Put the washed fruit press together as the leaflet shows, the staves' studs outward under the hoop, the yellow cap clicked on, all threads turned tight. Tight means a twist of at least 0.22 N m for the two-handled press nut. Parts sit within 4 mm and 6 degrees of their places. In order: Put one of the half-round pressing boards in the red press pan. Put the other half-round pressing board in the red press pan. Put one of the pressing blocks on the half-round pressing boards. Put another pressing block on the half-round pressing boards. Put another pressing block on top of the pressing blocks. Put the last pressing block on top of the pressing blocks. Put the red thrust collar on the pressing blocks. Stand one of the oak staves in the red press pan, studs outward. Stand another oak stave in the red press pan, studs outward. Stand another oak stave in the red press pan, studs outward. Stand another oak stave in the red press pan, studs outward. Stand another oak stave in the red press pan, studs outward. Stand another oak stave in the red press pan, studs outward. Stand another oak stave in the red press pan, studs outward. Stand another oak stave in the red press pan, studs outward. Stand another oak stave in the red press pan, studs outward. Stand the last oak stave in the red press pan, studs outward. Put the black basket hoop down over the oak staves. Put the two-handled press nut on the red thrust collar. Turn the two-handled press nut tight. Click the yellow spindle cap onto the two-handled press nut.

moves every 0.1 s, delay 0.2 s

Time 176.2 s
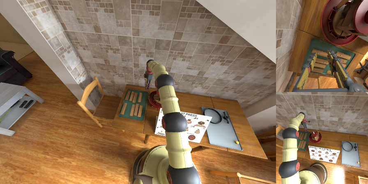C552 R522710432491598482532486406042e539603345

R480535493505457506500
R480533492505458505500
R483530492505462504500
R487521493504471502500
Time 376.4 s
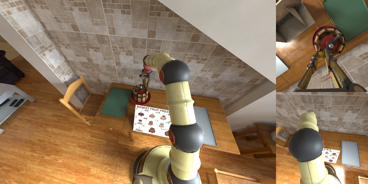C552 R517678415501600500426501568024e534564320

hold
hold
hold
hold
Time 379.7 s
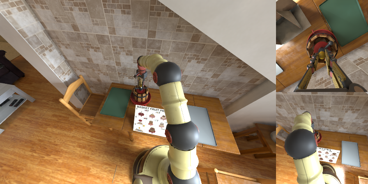C552 R507681415500600500425500566024e529566321

R501506498
R501506499
R501505499
R501505499
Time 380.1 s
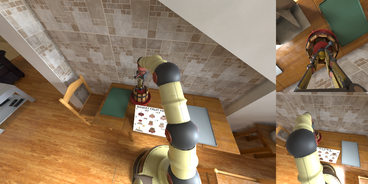C552 R507684414500600500425500566024e529567322

hold
R501506498
R501505499
R501505499500500500500
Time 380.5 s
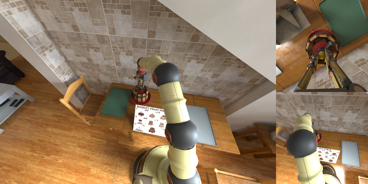C552 R507685415500600500425500566024e529568323

hold
hold
R501504499
R501503499
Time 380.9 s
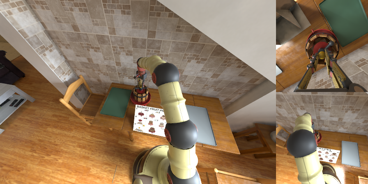C552 R507685416500600500425500566024e528568324

R501500499
R501498499
R501497499
R501496499
hold
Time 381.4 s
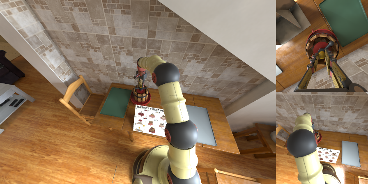C552 R507684415500600500425500566024e529568323

hold
hold
R501497499
R501498499
R501498499500500500520
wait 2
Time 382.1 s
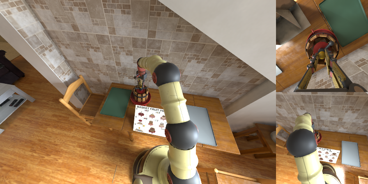C552 R507684415500600500425500566024e529567322

hold
hold
R501499498
hold
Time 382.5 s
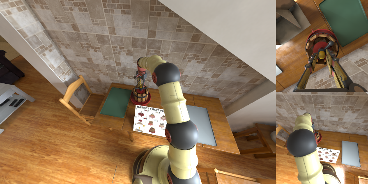C552 R507684415500600500425500566039e529567322

hold
hold
R501492498
R501483498
R500470494
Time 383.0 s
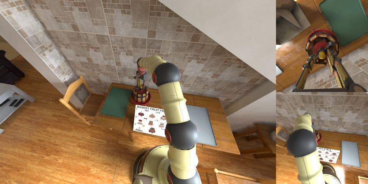C552 R507685415500600500425500566044e529567322

R499460489
R498455482
R497458478
R497469481
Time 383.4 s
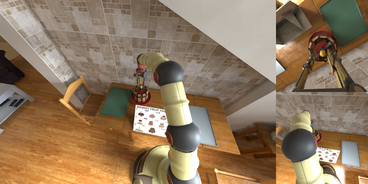C552 R507674412500600500425500566044e530561317

R498480487
R499491494
hold
R501499499
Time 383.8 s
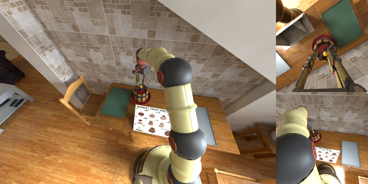C552 R505660406500600501425500566044e530553310

hold
hold
hold
hold
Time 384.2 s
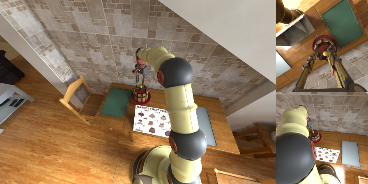C552 R505660405500600500425500566044e530553309

R501498498
hold
hold
hold
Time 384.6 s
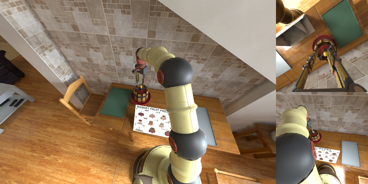C552 R505660405500600500425500566044e530553309

hold
hold
hold
hold
